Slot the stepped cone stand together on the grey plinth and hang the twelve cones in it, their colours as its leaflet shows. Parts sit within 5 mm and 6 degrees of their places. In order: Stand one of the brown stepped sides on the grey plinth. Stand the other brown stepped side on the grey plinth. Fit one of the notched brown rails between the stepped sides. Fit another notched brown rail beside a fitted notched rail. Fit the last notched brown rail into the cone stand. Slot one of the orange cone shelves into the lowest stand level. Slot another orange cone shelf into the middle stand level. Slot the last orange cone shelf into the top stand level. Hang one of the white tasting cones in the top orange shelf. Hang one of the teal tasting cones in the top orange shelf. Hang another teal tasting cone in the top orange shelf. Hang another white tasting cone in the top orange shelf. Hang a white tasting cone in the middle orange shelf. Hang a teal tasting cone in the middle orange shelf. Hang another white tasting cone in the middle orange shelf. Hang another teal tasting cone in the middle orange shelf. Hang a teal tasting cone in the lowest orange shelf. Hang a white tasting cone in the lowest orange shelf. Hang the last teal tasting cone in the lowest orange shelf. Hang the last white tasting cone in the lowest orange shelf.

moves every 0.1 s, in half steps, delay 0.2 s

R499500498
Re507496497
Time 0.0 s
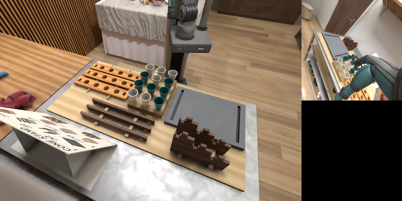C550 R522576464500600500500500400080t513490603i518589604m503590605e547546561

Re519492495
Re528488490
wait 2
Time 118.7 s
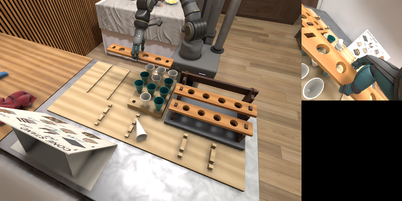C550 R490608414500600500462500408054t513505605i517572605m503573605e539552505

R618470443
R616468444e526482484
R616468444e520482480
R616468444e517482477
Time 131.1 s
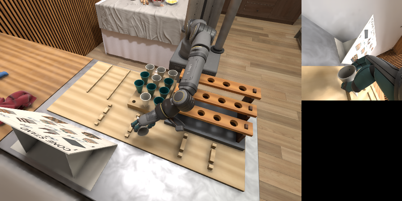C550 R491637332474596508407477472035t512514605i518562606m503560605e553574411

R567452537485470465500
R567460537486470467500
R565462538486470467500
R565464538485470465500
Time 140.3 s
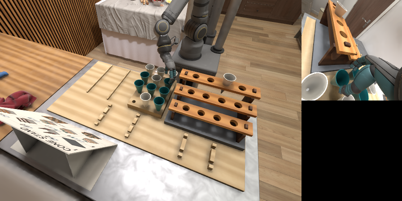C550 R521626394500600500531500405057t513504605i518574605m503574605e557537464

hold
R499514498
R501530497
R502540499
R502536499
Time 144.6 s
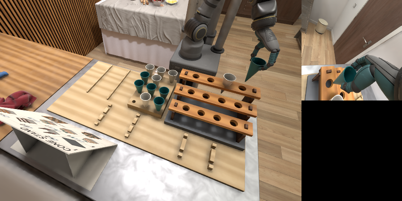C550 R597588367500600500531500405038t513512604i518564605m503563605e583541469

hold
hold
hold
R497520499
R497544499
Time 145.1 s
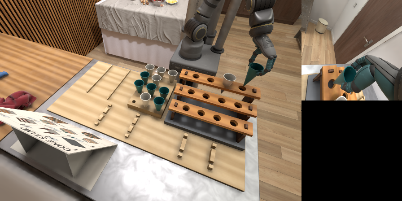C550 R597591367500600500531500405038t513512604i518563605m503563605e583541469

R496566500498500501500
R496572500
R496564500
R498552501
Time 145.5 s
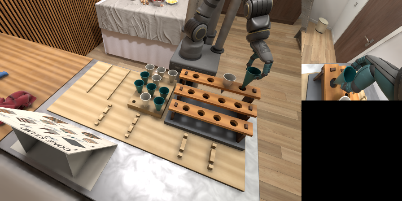C550 R596599367500600500531500405038t513512604i518564605m503563605e581540468

R498538501
R498526501
R497514499
hold
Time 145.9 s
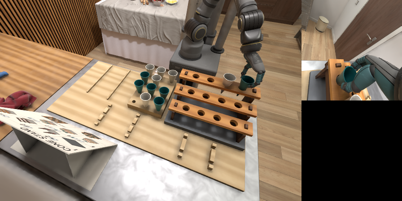C550 R596608367500600499531499405038t513512604i518563605m503563605e580540466

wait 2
Rt500505500i500497500m500498500
R497496499t500501500i500499500m500499500
Rt500499500i500501500m500501500
R497490499t500499500i500502500m500502500
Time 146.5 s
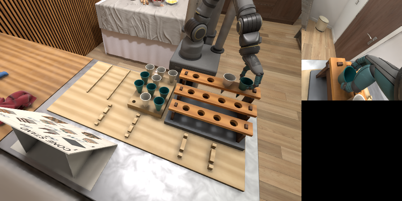C550 R596609367500600499531499405039t513512605i518564605m503563605e579540466

R498472501t500498500i500503500m500503500e512504508
R490452502t500497500i500503500m500503500e512504515
R459452505t500493500i500508500m500509500e500500517
R420464509e487496516
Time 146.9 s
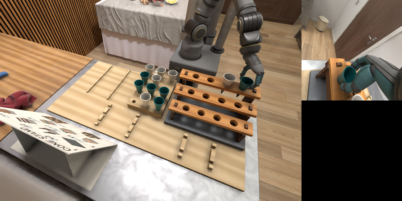C550 R596606367500600499531499405044t513510605i518566605m503566606e581540467

R390490513502500499500e478494510
R378506516t500499500
R374518517i499501500
R373520515
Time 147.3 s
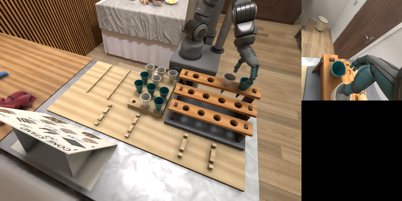C550 R583601369500600499531499405057t513504605i518573605m503574606e578539469

R371522516
R371522516
R371522516
R374522517
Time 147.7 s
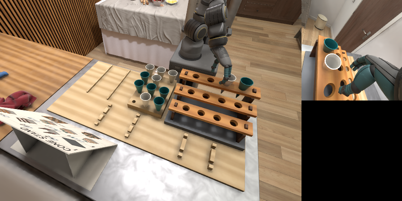C550 R561605372501600500531499405058t513504605i517574605m503574606e571538468

R373522515
R373522515
R374528517
R380536515
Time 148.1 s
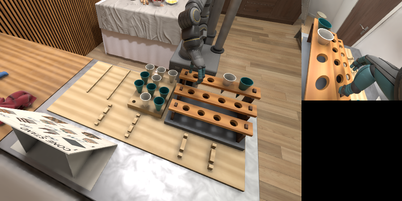C550 R539608375501600500531499405058t513504605i517574605m503574606e561537464

R399556514503500501500
R421574510
R451576506e437516485
R474564503
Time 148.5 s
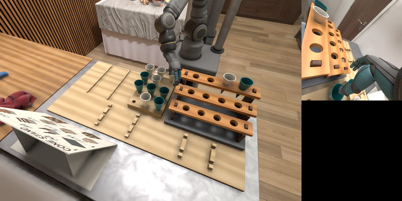C550 R519616378501600500531500405058t513504605i517574605m503574606e548539459

R492538501
R498518501
hold
hold
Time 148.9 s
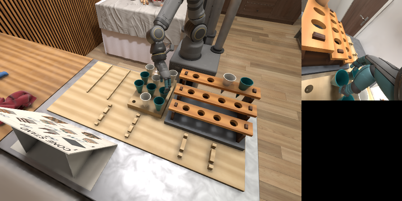C550 R514626378500600501531501405058t513504605i517574605m503574606e542541458

hold
R501514497
R503528497498502501500
R503538497
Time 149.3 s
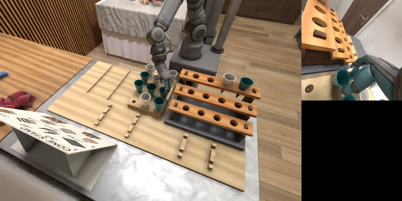C550 R514627378500600501531501405058t513504605i517574605m503574606e542541458

R502534499
R500524500
R500510500
R500502500
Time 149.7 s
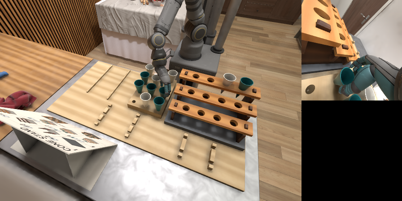C550 R515633378500600500530500405058t513504605i517574605m503574606e539543457

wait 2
R500502500t500504500i500495500m500495500
R499504498
Rt500504500i500495500m500495500
Rt500504500i500495500m500495500
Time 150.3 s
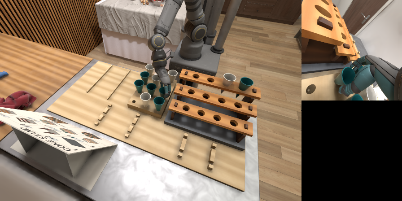C550 R515634378500600500530500405054t513505605i517572605m503572606e539543457

Rt500504500i500495500m500495500
R498494501i500495500m500495500
R498472501t499504500i500495500m500494500
R500444500t499499500i500501500m500494500
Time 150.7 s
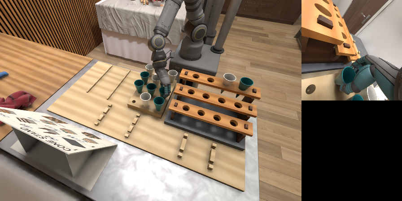C550 R515634378500600500530500405044t513509605i517566605m503566606e539543457

R503410501t500502500i500499500m500499500
R509386501t501507499i500496499m500499499
R520374501t501512499i500493499m500498499
R537372501t501512499i500493499
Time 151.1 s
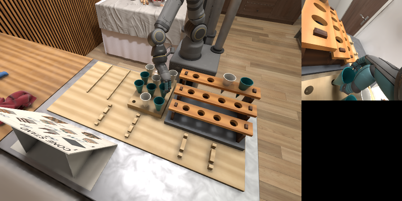C550 R515626378500600500530500405043t513508605i517565605m503563606e543541458

R558382502t501512499i500492499m501495499
R580394502
R599414502
R614434502
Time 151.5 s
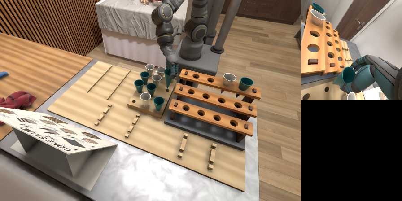C550 R522602378499600500530500405040t513511605i518564605m503563606e560538464

R625454503
R629470503e583514533
R631482502e578518533
R625490503e568520532
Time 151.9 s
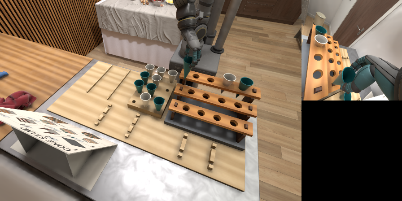C550 R543590379499600500530500405040t513511605i518564605m504563606e575539470

R599504503e547516527
R565516503e528512517
R530516501
R510510498
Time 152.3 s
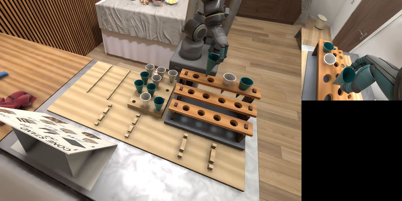C550 R563589379499600500530500405040t513511605i518564605m504563606e585542475

hold
R497500499501500497500
hold
hold
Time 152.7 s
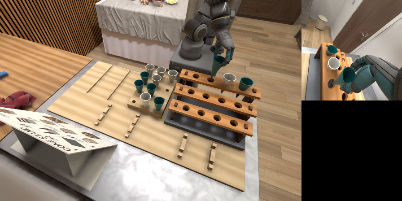C550 R566591379500600500530500405040t513511605i518564605m504563606e586542475

R496516500499498498500
R495536498
R495558498
R497568497
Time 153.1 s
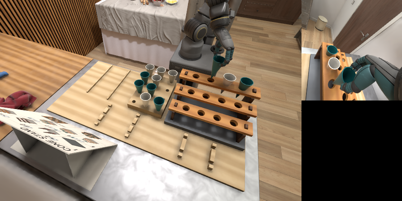C550 R566592379501600500530500405040t513511605i518564605m504563606e585542475

R497566499
R498556501
R498540501
R498526501
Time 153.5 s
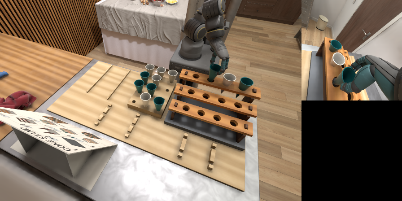C550 R566604379501600500531500405040t513511605i518564605m504563606e582540474

R497514499
hold
hold
hold
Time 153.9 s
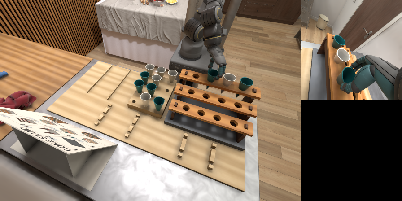C550 R566608379501600500531500405040t513511605i518564605m504563606e580540473

R497498499t501506500i500496500m500498500
R497496499t499500500i500499500m500499500
R497494499t500499500i500501500m500501500
R498490501t500499500i500502500m500502500e511504500
R496468501t500498500i500502500m500503500e517506504
R489450506500496500500t500498500i500503500m500503500e518506508
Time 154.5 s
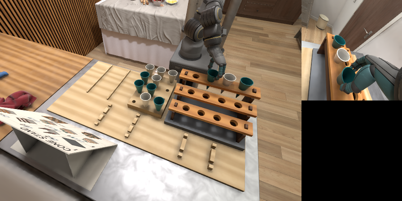C550 R566608379501600500531500405043t513509605i518565605m504564606e581540473

R462450529500484500500t500493500i500508500m500509500e506502511
R431468556500472500500t500495500e490498508
R406492575500462500500e477492502
R396510582500458500500t499501500e465490492
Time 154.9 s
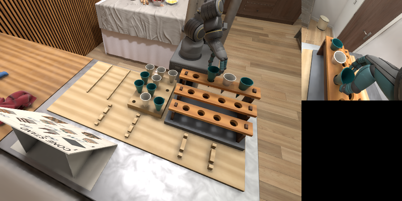C550 R562600382501600500536500407053t513504605i518571606m504570606e583541475

R395522584500456500500e457486482
R395530584500456500500
R400548580501458502500
R408568573501462502500
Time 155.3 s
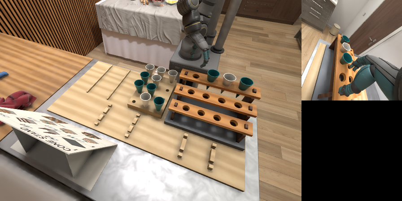C550 R545602396501600499558499418057t513504605i518574605m504574606e576539473

R427590557503470501500
R448604543503478501500
R470596524
R485576512501494502500
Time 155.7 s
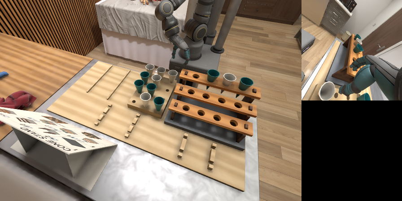C550 R530614408501600499574499433057t512504605i518574605m504574606e563537468

R495544504
R498520501
hold
hold
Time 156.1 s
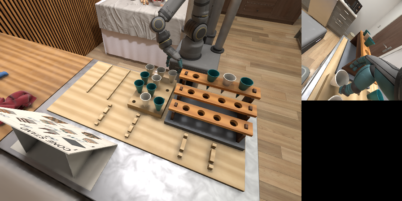C550 R528626411500600500577500436057t512504605i518574605m504574606e557537465

R500500500
R500502500
R500516500
R501528497
R501536497
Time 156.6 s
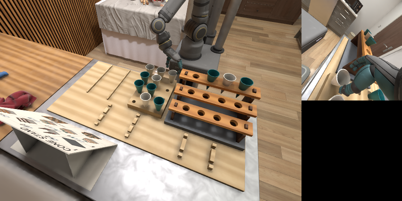C550 R528627411500600500577500436057t512504605i518574605m504574606e557537465

R502534499
R502522499
hold
hold
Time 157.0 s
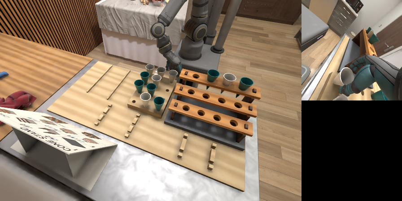C550 R528632411500600500577500436057t512504605i518574605m504574606e554538464

hold
R497502499t500501500i499498500m500497500
R497504499t500503500i499495500m500495500
hold
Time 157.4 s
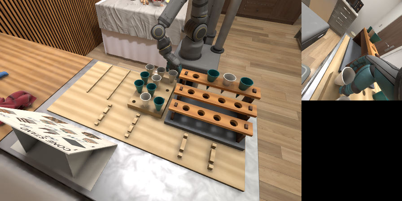C550 R528633411500600500576500436057t512504605i518573605m504574606e554538463

Rt500504500i500496500m500494500
R500500500i500495500m500494500
R500496500t500503500i500495500m500494499
R500478500t500503500i500495500m500494499
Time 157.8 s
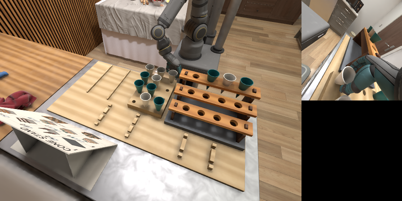C550 R528634411500600500576500436047t513508605i517568605m504567606e553538463

R500452500t500499500i500495500m500494500
R497424499t500501500i500499500m500499500
R497404499t500506499i500497499
R497392499t501512499i500496499m500499499
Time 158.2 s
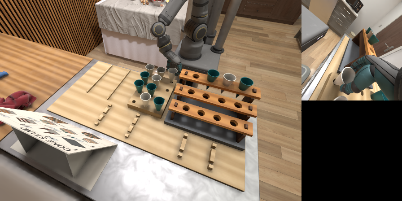C550 R528627411500600500577500436043t513507605i517563606m504562606e558537465

R499388498t501512499i500494499m500497499
R506386493501502497500t501512499i500492499m500494499
R515386482501506497500i500491499
R532396465502514499500e541506512
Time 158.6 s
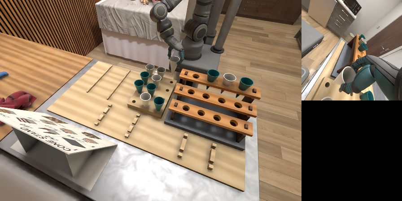C550 R528608410500600500576500435040t513510604i518564605m504563605e566537469

R550412445500522500500t500512499
R564438427500530500500
R575460414499534498500
R578478411499534498500
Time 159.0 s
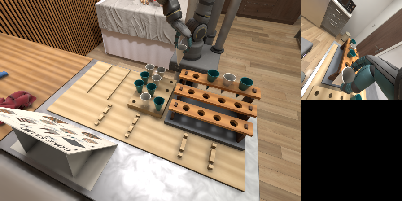C550 R536592402499600501568501427039t513510604i518563605m504562606e573538472

R576488416499534498500
R555502437498526501500
R534516460498516501500
R515518482
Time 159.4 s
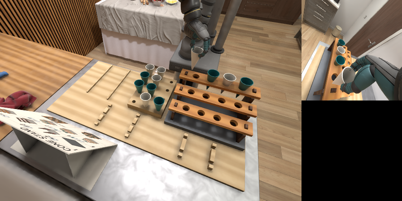C550 R549589388500600501553501415039t513510604i518563605m504562606e576539473

R504512494499502498500
R499502498
R497500499
hold
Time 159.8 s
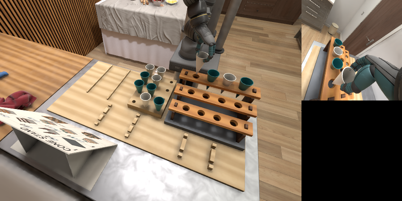C550 R551591386500600500550500413039t513510604i518563605m504562606e576539473

R497504499
R497518497
R499536496498500501500
R499556496
R499568498e497498491
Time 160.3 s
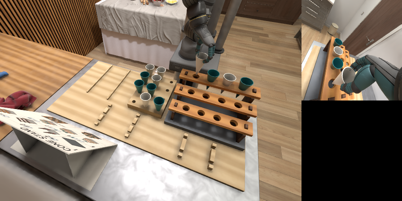C550 R551594385500600500550500413039t513510604i518563605m504562606e575539472

R497564499
R497554499
R497538499
R498528501
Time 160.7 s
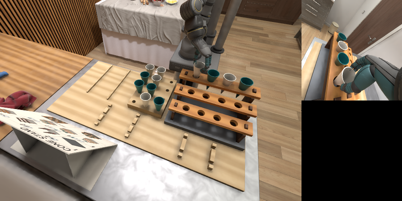C550 R551605385500600499550500413039t513510604i518563605m504562606e574538471

hold
R500506500
hold
hold
